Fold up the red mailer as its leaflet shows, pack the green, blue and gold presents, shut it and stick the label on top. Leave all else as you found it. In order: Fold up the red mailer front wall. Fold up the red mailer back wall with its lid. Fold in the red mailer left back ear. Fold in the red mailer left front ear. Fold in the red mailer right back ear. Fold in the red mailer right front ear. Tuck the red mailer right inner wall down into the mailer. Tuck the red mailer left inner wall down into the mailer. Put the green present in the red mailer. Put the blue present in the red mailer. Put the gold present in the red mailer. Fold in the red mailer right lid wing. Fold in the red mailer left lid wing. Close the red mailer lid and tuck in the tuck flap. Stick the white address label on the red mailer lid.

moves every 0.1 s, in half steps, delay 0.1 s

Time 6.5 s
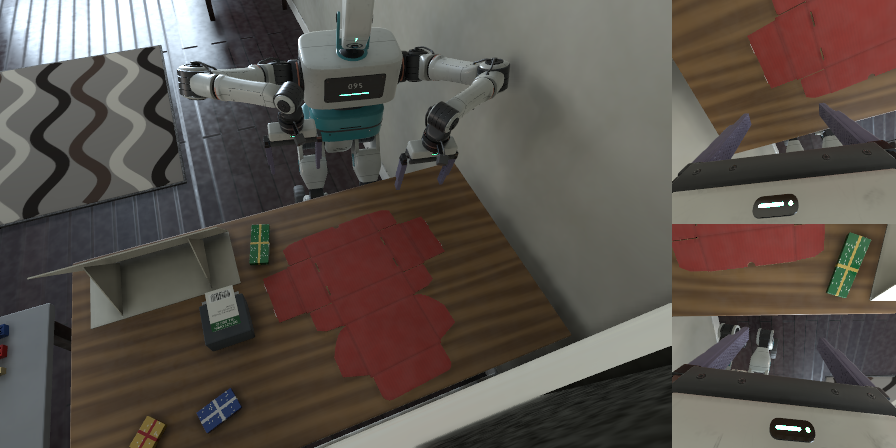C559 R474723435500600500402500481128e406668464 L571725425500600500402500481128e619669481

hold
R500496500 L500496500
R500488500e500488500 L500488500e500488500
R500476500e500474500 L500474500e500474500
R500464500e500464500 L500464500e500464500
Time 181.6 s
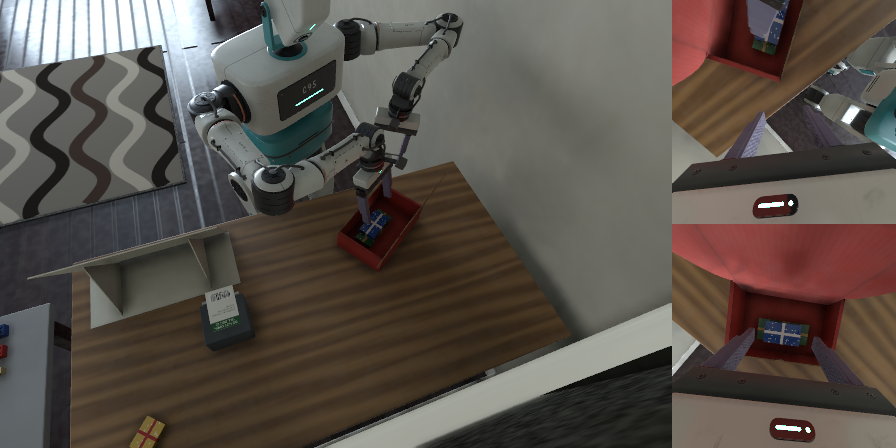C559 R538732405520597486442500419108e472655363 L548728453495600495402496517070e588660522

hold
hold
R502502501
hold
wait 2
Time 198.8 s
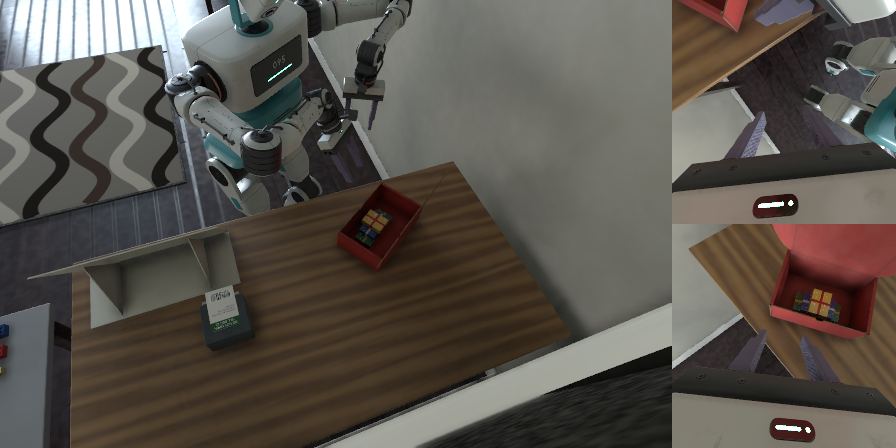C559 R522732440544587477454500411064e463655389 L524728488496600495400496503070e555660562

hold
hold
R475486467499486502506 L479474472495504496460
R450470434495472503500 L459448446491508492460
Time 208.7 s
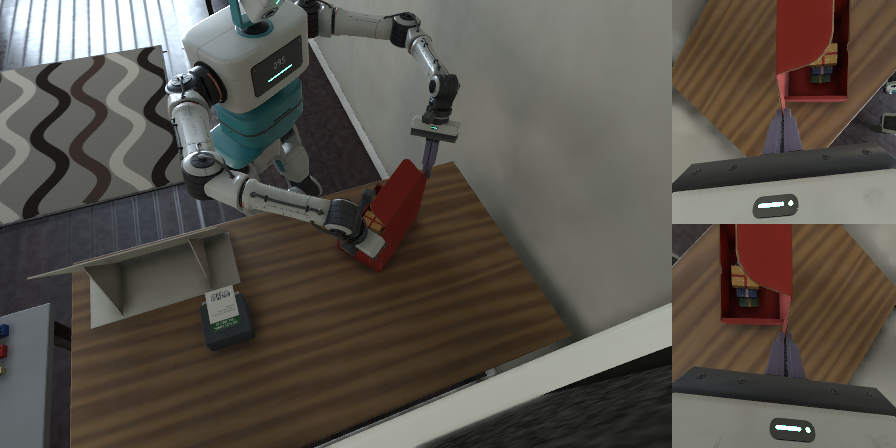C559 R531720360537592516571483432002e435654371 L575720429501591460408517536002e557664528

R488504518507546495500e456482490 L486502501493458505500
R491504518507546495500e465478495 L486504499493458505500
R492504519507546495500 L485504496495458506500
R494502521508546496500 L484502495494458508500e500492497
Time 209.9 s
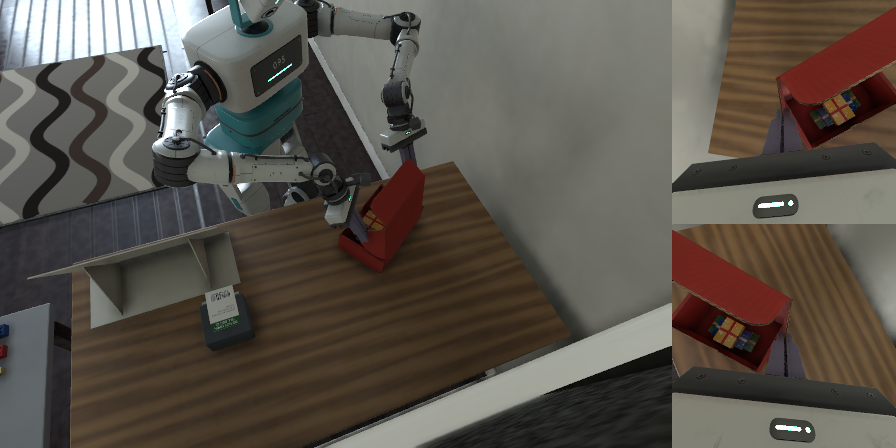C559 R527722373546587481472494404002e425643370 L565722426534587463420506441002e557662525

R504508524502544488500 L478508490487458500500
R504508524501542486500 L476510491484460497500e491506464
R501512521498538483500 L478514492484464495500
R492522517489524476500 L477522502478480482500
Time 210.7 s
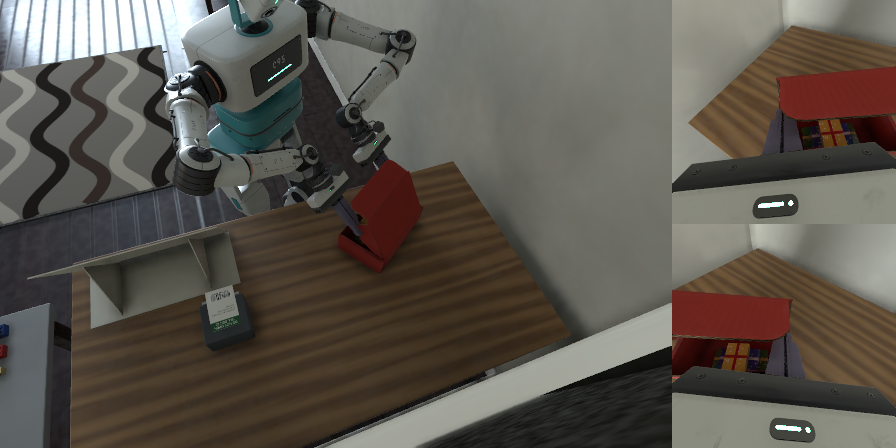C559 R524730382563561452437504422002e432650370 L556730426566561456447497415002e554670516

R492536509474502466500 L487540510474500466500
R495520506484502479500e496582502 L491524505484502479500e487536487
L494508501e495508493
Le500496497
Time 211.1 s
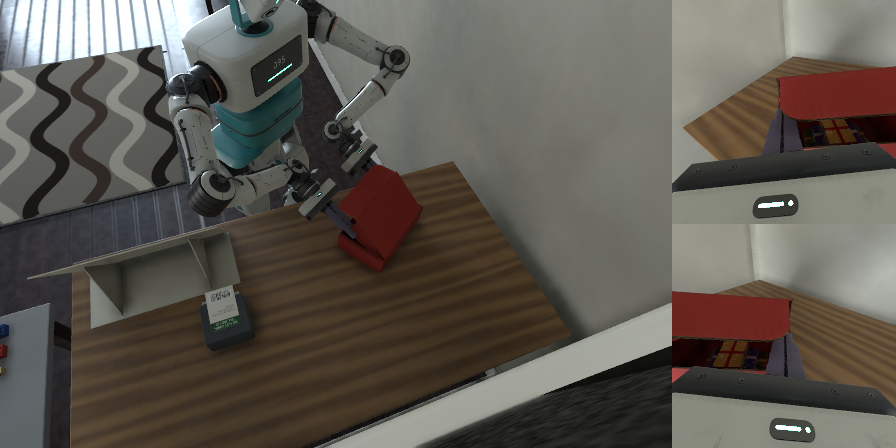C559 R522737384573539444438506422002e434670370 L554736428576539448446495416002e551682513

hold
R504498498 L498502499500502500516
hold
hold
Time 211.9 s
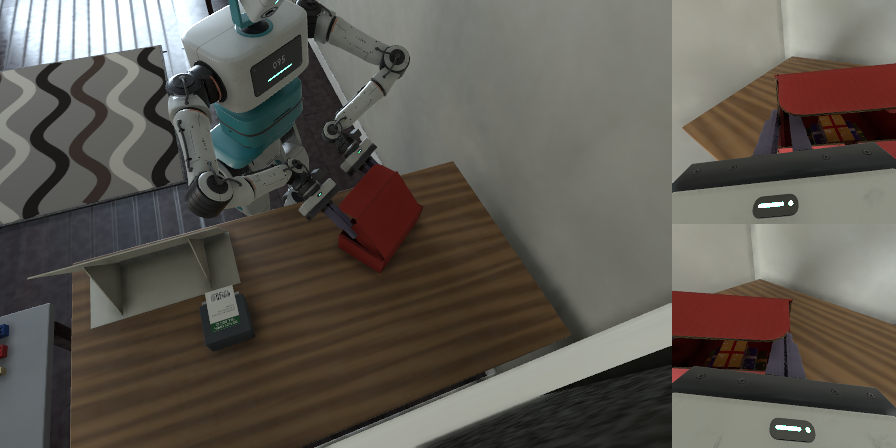C559 R522736383573540445438506422002e433671370 L553736428576539448445495416018e551682512

L456488532
L461488535500496500500e495506491
L494490549500484500500e497508497
L526486557503476500500e504502511
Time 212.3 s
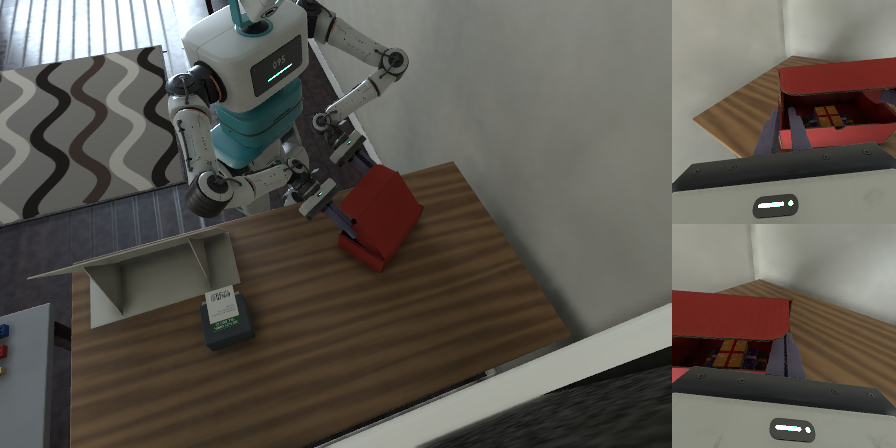C559 R522736383573540445438505422002e433671370 L544734435577539450447495415018e550683512

L540466540516500500500e528458545
R500500500 L538442513530532501500e544404579
L534430502537546505500
L530428498539548503500
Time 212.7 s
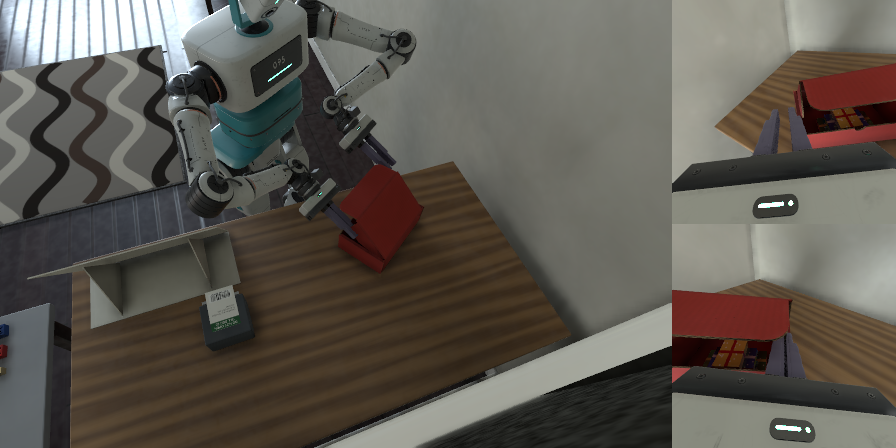C559 R522736383573540445438505422002e433671370 L552724442572548450440507420018e555674522

L522432489539550503500
L508436478537550505500
L481454459537550505500
L459476446537550505532e485436467
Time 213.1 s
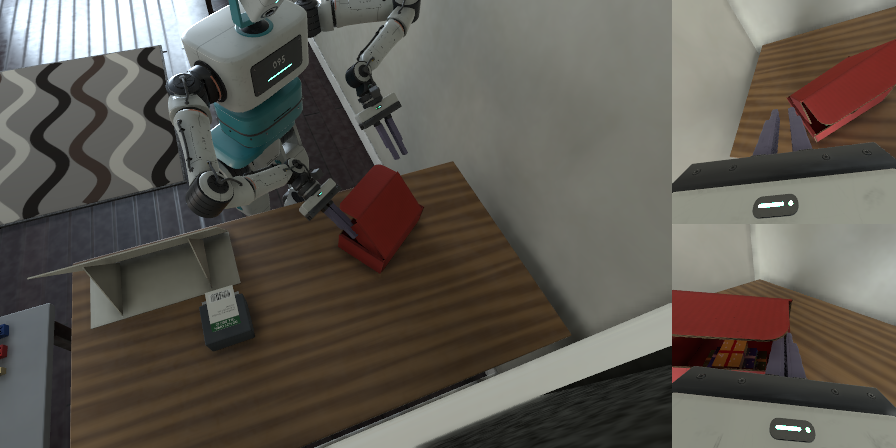C559 R522736383573539444438505422002e433671370 L556710439550565443415523452018e557652541

L450490441539550503500
L448494443539550503500
L446496443537550505500
L447496442536550503500
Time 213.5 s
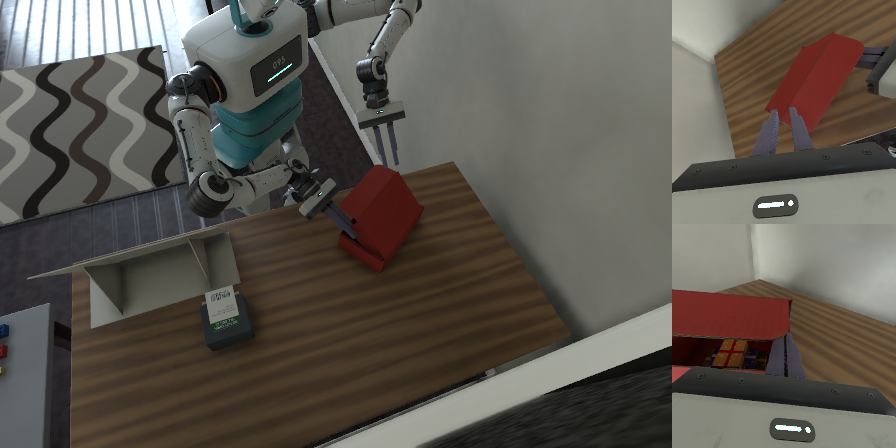C559 R522736383573540444438505422002e434671370 L545707426527582450404528495032e554640531

L450500441537550502500
L450508441539550503500
L451516440537550505500
L457524442533546504500
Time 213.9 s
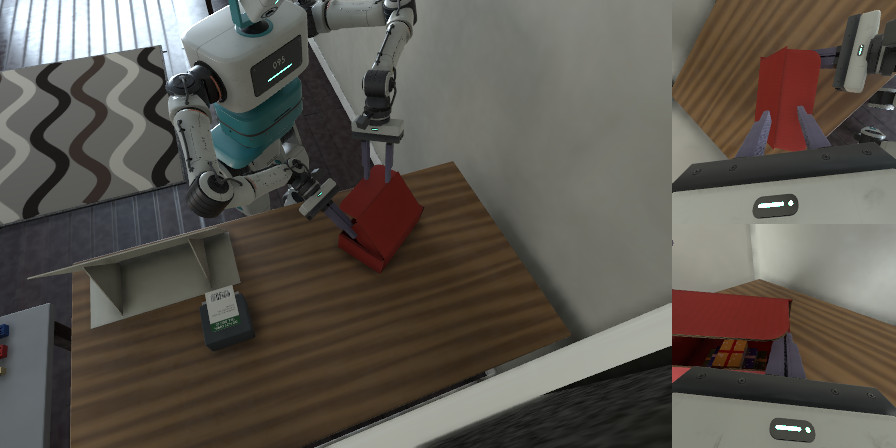C559 R522736383573540444438505422002e434671370 L534708412508595470410520538050e548639509

L465546454522530502500
L477562468508512499500e469532452
L493544484e488516483
L499516494
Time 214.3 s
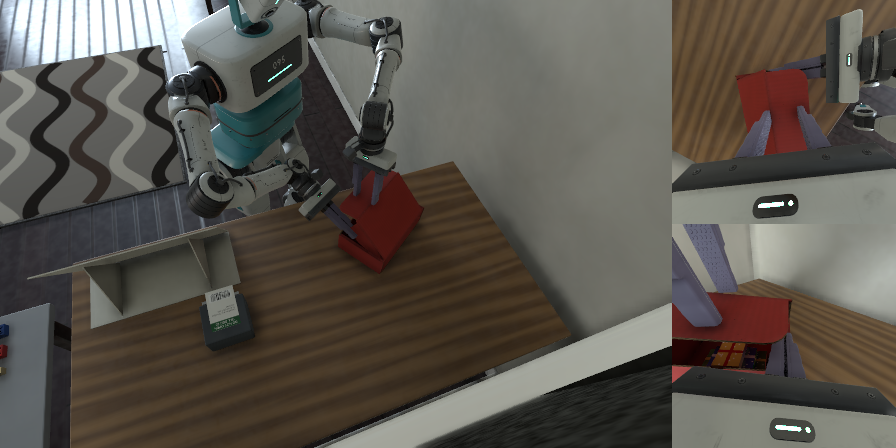C559 R522737383573539444437505422002e434671370 L527717404502598483418512556049e537647490

hold
hold
R502496504500498500516
hold
L501512496
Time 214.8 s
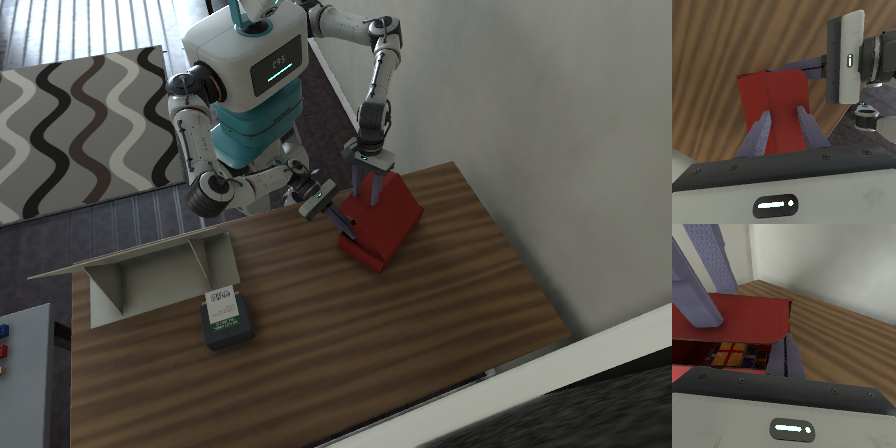C559 R522737383573539444437505422002e434671370 L527717404503598482418513556049e537646489

hold
hold
hold
R491496508
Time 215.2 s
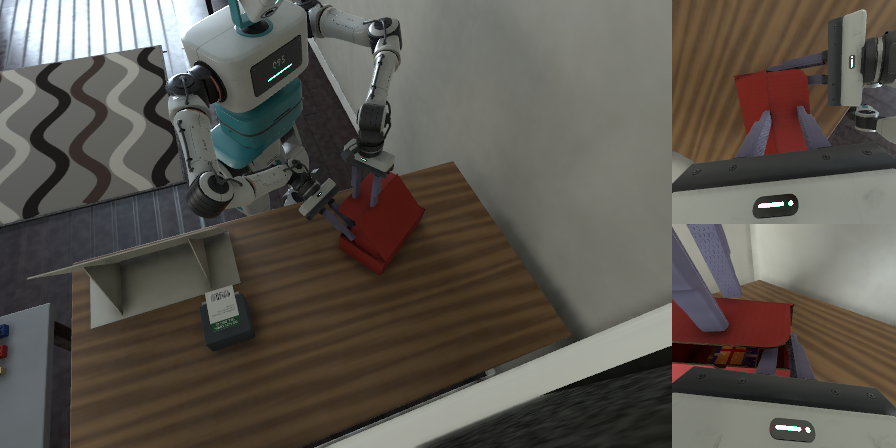C559 R522736383573539444438505422018e434671370 L527718403503598482418512556049e537647489

R472492521
R458492530e475522495
R455490533e475524495
R453490511500508500500
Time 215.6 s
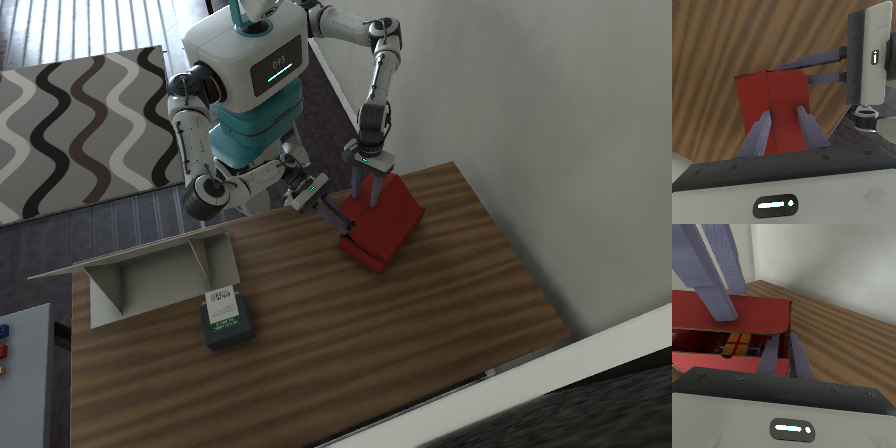C559 R515735388573539444438505422018e431673369 L527718403502598482418512556049e537647489

R451492471500524500500
R462494451501516511500
R484496456502488532500e438438481
R499498466506466546500e426410484
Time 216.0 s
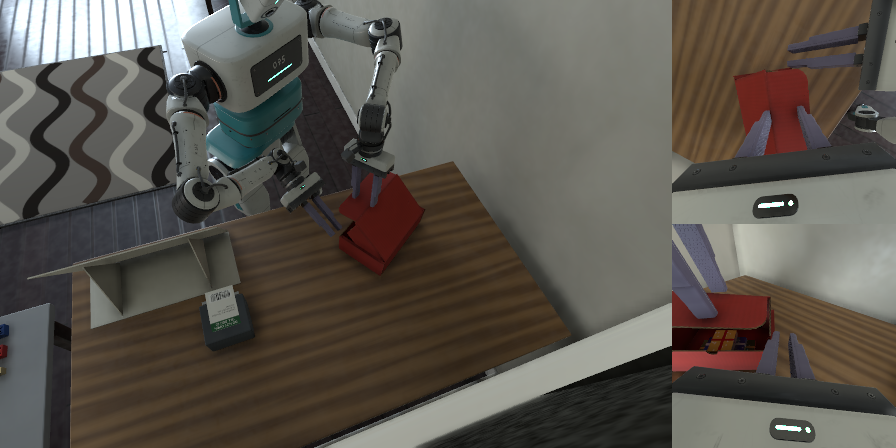C559 R507733383566544439432501427018e425674368 L527718403502598482418512556049e537647489

R503498474508460550500
R503498474508460550500e445432502
R503498474508460550500e461446504
R506498477508458550500e494450508
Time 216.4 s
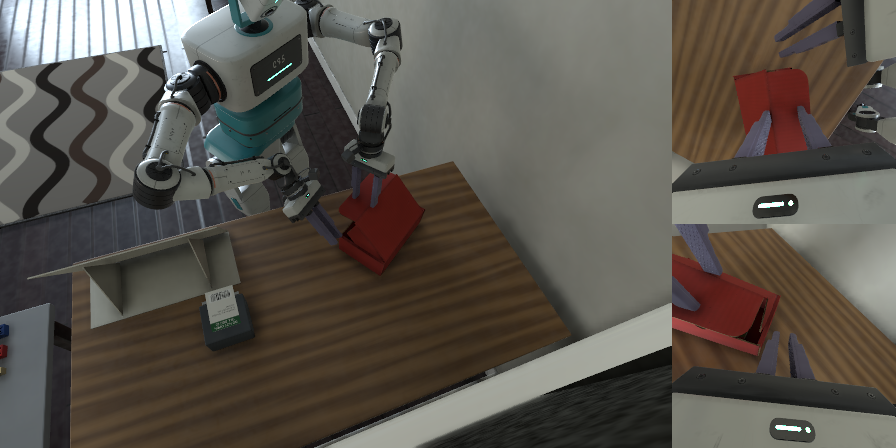C559 R507732376559570460459483410018e411656366 L527719403502598482418512556050e537647489

R510498478508458550500e521460506
R515504484508458550500e546470506
R522508492508456545500
R524510499509450533540
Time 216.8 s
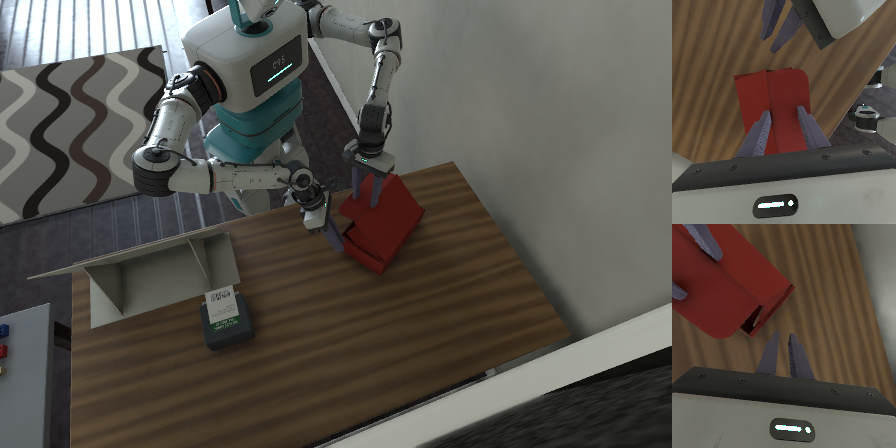C559 R510732371539590480496480402018e414648367 L527719403502598482418512556050e537647489

R525510505513442516540
R521512506516436503540
R522512505515436497540
R523514506515436497540
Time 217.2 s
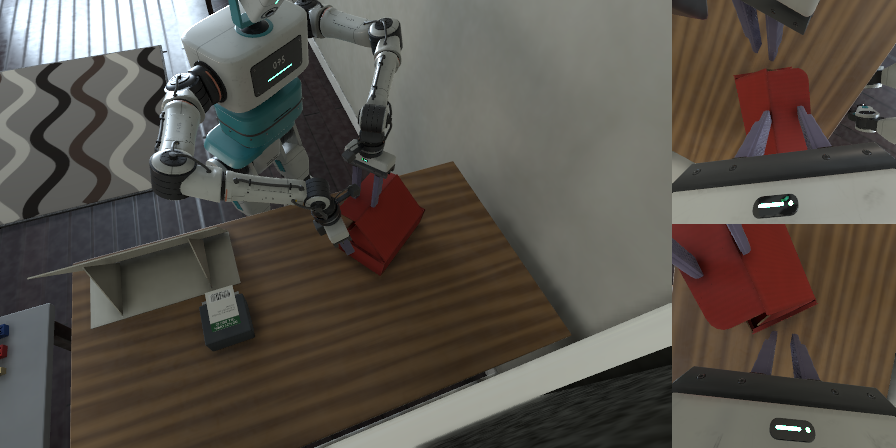C559 R516734372532594504541490409037e421650368 L527718403502598482418512556050e537647489

R522514510515436497540
R523520516514442499524
R525530523511452499500e563534515
R520534524507466498500e548524513
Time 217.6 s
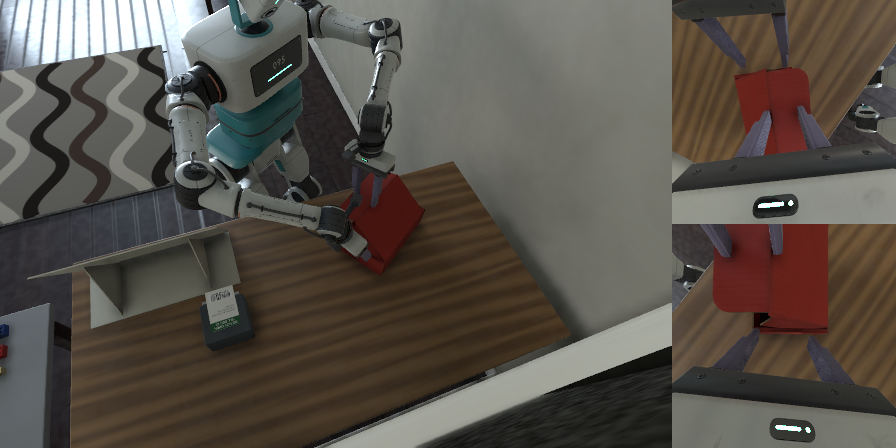C559 R521738375526592529576499435090e429660368 L527718403502598482418512556050e537647489

R510528510
R503522503
R502518501
R500514500
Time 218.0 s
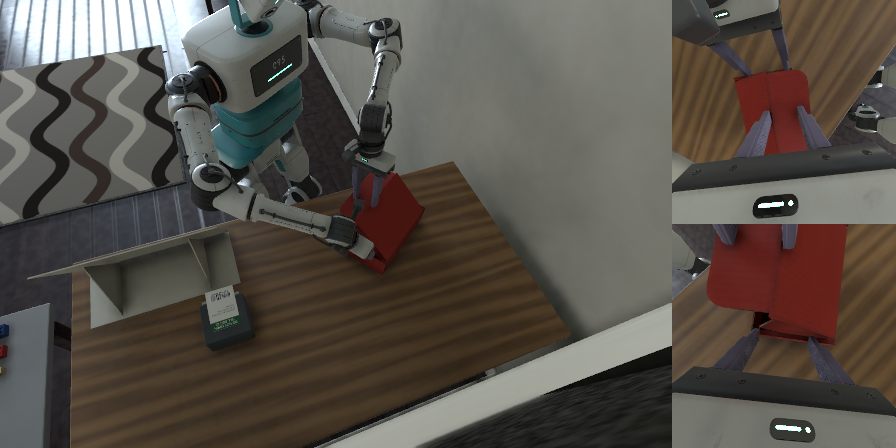C559 R523743377523591534582500443090e436664371 L527718403502598482418512556050e537647489

hold
hold
L512510489490500487500
L519518479479498472500
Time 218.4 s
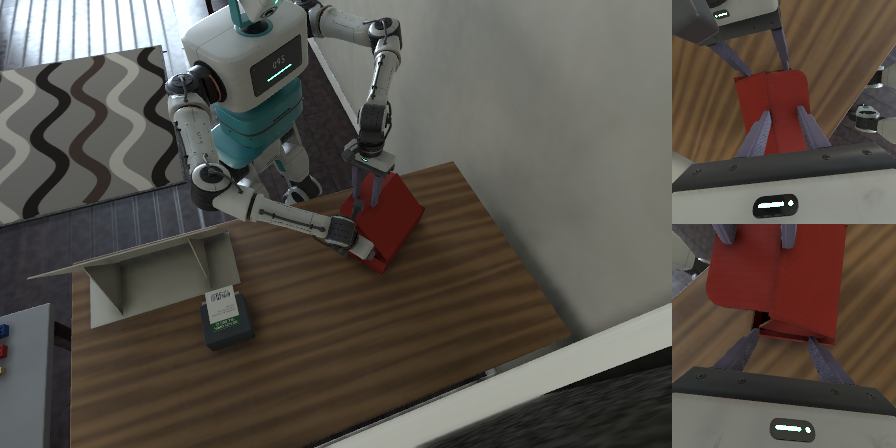C559 R523743377524591534582500443090e436665371 L528719403504598481418514556050e537647489

L519522479475498467500
L514522486476500466500
L512524489476500466500
L510526490475500467500
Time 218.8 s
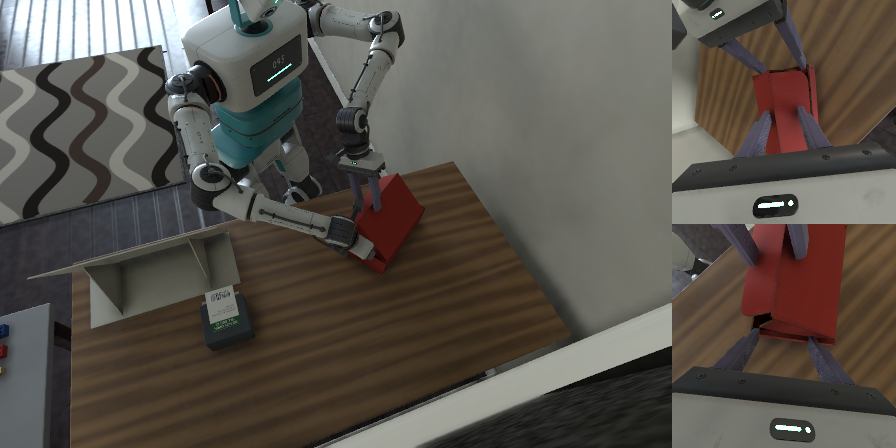C559 R523743377524591534582500443090e436665371 L531723400528589465425544550050e538644491

L512528492477500468500e486496486
L510532490480500474500e482502481
L509534492488500483500
R500516500 L505538497498500496500
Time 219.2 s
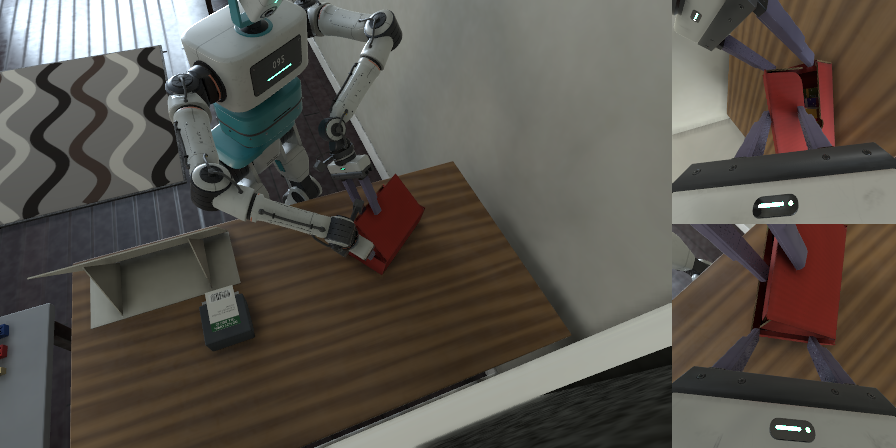C559 R523743377524591534582500443090e436665371 L532729399546575452437566542050e535643489

L502536501510500513500
L498534506518500525500
L499522504515500520500
L503512500
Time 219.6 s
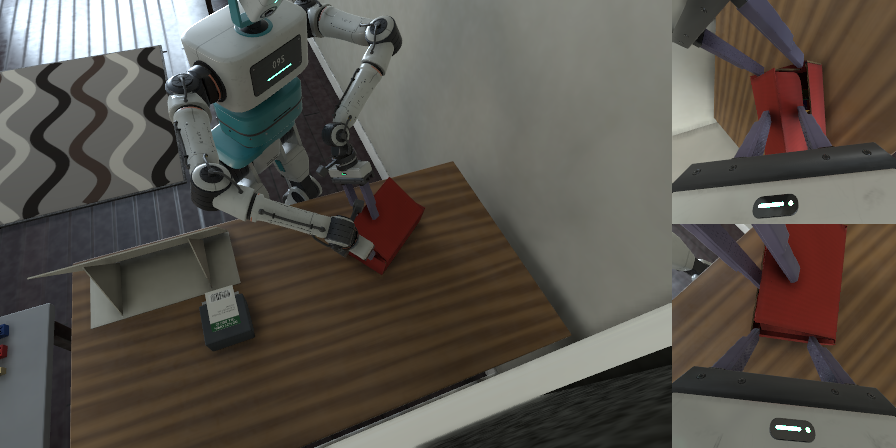C559 R523743377524591534582500443090e436665371 L531735399538582457431556546051e536646488

hold
hold
R495494496497504503500 L495516506510498513519
R488472490495512503500 L483524515518498525500
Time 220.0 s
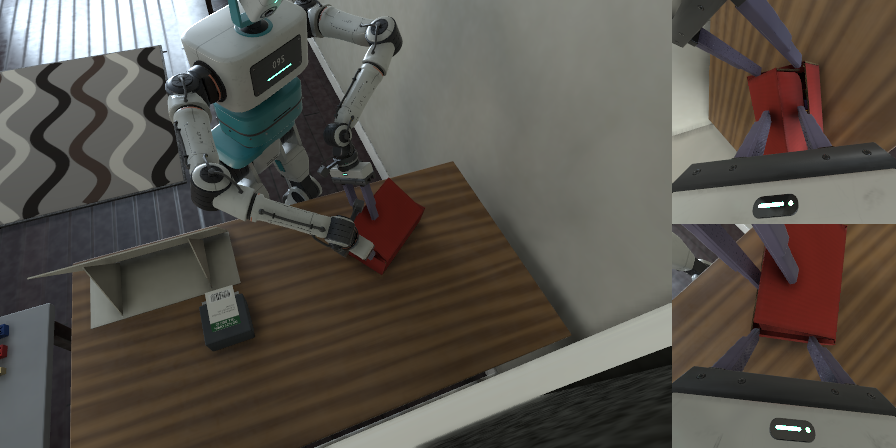C559 R523743377524591534582500443090e436665371 L530735400536583458430554547051e536647489

R473448473493520505500 L478524518521500528500
R455434461492524507500 L476520520520500526500
R442434453492528507500e438454488 L480518515515500523500
R443442456495526506500e441456493 L483522512512500517500
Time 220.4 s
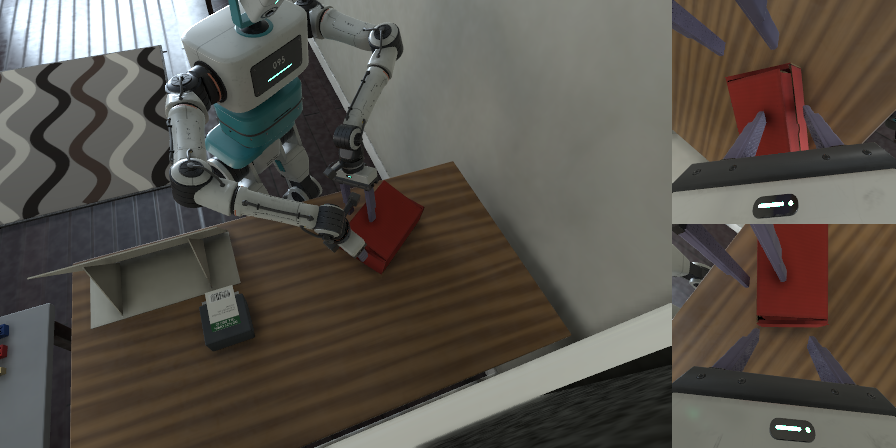C559 R516732371525594525572500431090e428658368 L526739403519594470422533553070e538651489

R466464472496516505500e466476498 L488524508507500511500e500514497
R489490491e490496500 L493526505
Re503502500 L499524502
R500502500 L499522502
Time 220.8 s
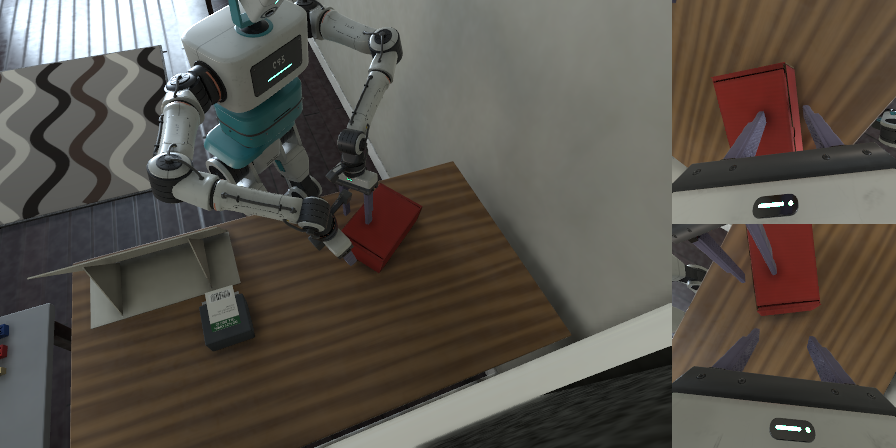C559 R509725366525595520565500424090e420652367 L524744404514596474420526554070e538654489

hold
L499506502
hold
hold
L498480506505494507500
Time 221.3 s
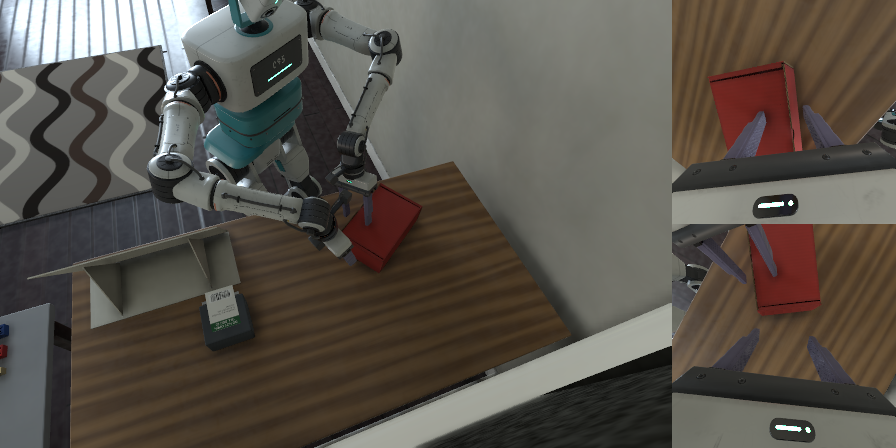C559 R509725366524595520565500424090e420652367 L524745404514595473420527554070e538655489

L500452513507486511500
L520430524507478513500
L537424537510474516500
L546424545510472516500e523464539
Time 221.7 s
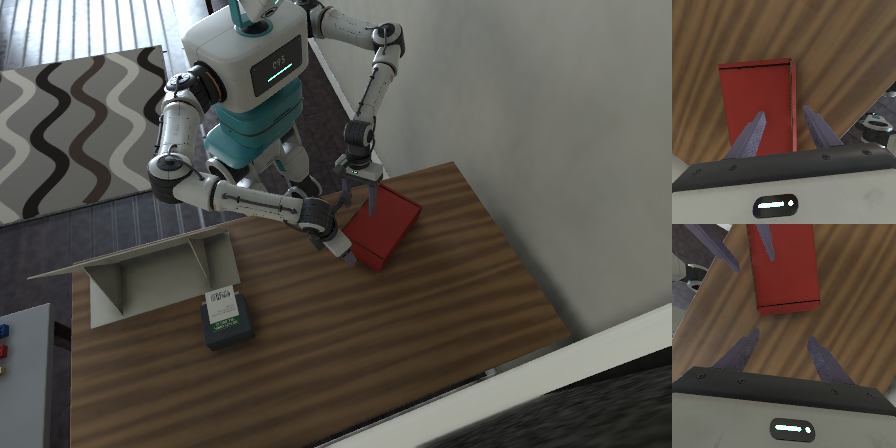C559 R509725366524595521565500424090e420653367 L526734408509597479412518544070e540652491

L544432544509474515500e520464539
L526458529507486511500e512484523
hold
L500502500
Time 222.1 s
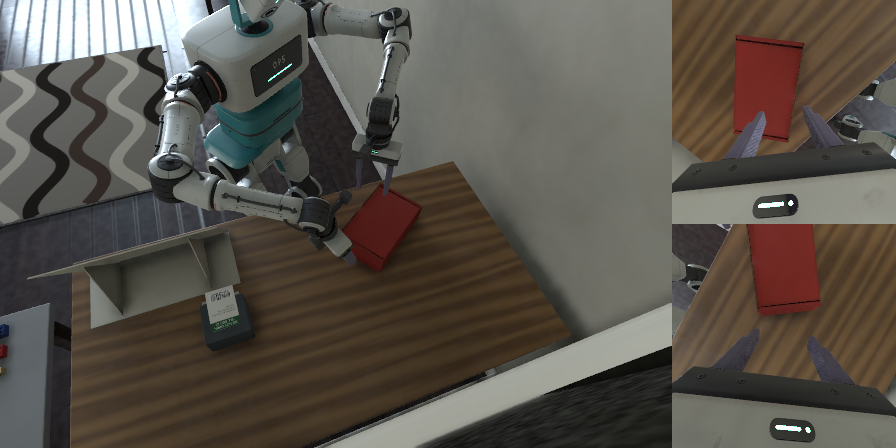C559 R509725366524595520565500424090e420653367 L533723416502599485405507532070e544645499

L501502498501500498500
hold
R496500505500502500500 L501500498497502497480
R476496532499508504500 L500498490488512490500
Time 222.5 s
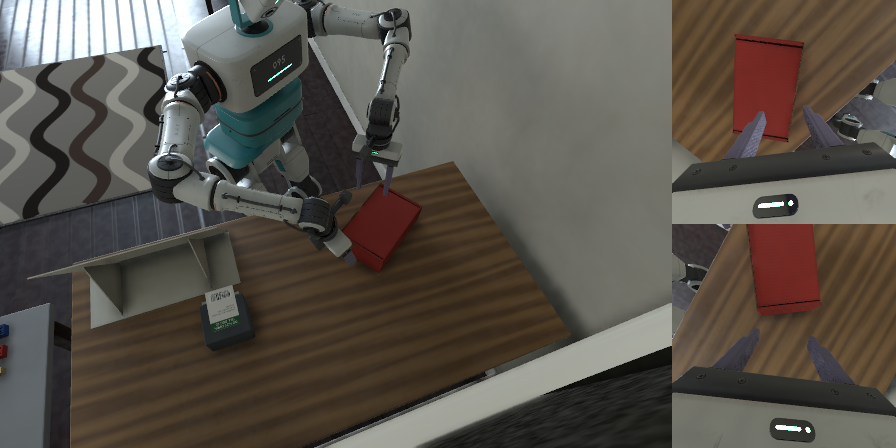C559 R509725366524595520565500424090e420653367 L534723416503599486405507532070e544646499

R454490560498512509500e459476500 L498498483477522481500
R442486574496516512500 L496496479472528477500
R441488576496516512500 L495496478471530479500
R441492576497516513500 L496498476471530479500
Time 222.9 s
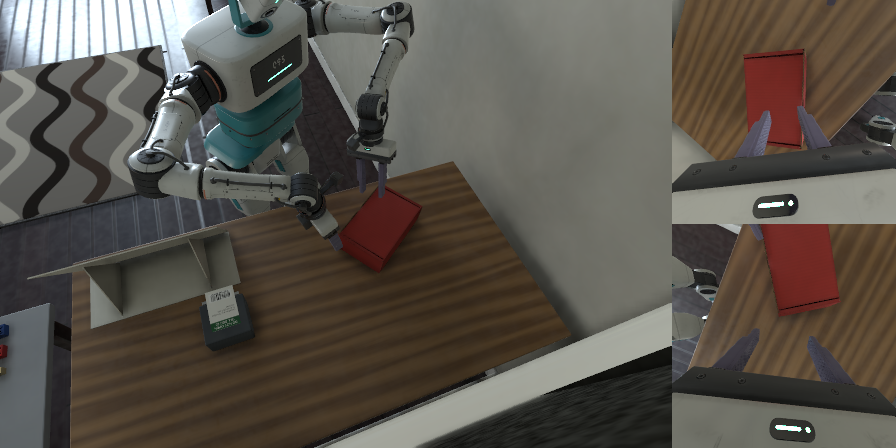C559 R499723379520597515556501417090e412649367 L533722412513594468415527545050e546644503

R441492576497516513500 L496502476471530479500
R441492576498516512500e479480506 L495504478472530477500e512502523
R442494574498516512500e485478506 L496508479472530477500e514510521
R441494576497516513500e495480506 L496508479471530479500e517524524
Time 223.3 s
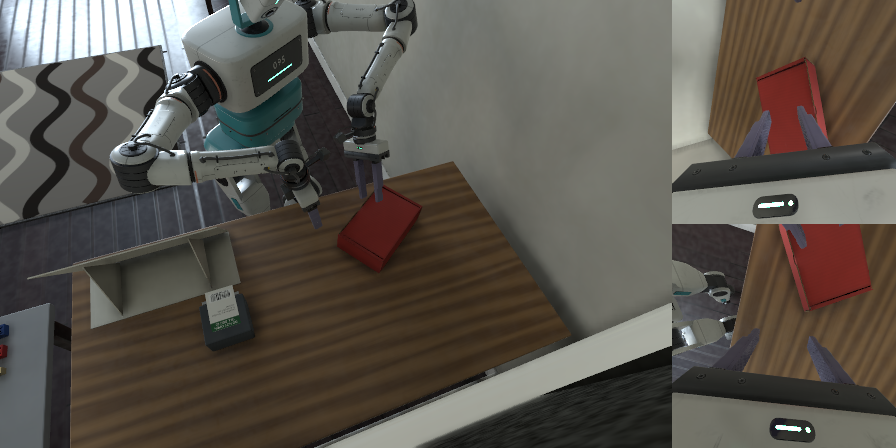C559 R486722395514598511546503411090e405645368 L532723407518582445433551554050e549644509

R443496577497516513500e503482505 L498512480471530479500
R443496577497516513500e509480505 L498512480471530479500
R446496570498516512500e513478506 L498512480469530478500
R466498542499510507500 L497514482470530476500
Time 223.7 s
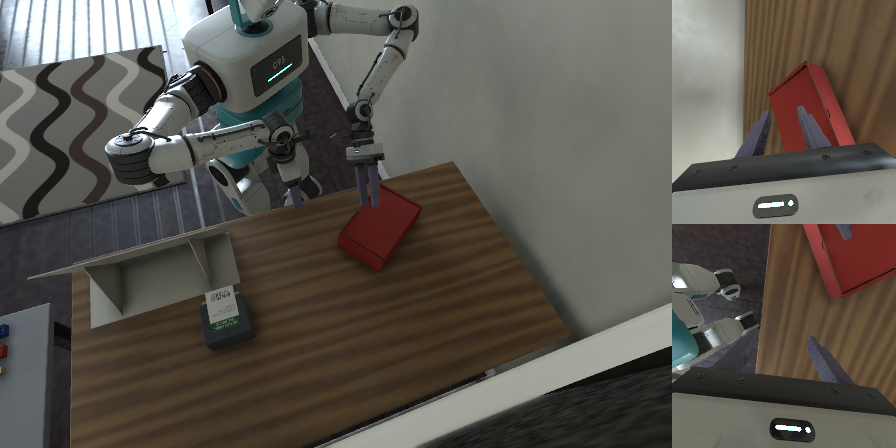C559 R473720412507600506534503406090e405641369 L532725403515565426456572554050e553651514

R489500514 L497512482474528479500
L497506487483518486500
L501502496
hold
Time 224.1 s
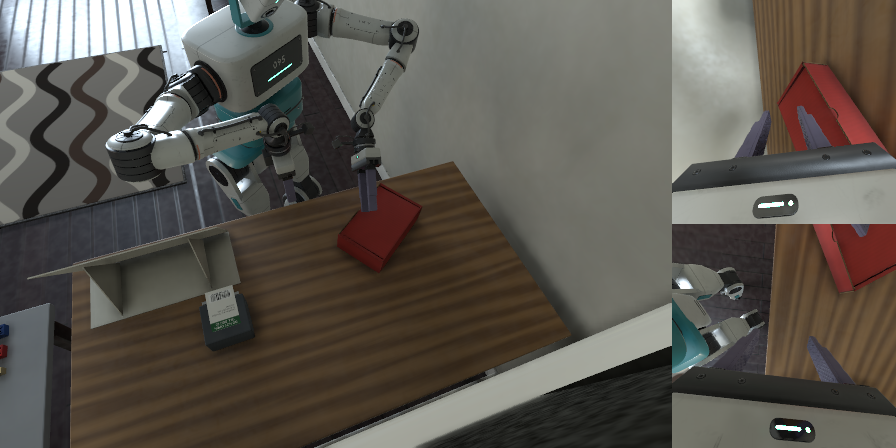C559 R470720415505600505531504405090e406639369 L531728400510551415475584547050e555664520

hold
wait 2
R502500501
hold
R502500501
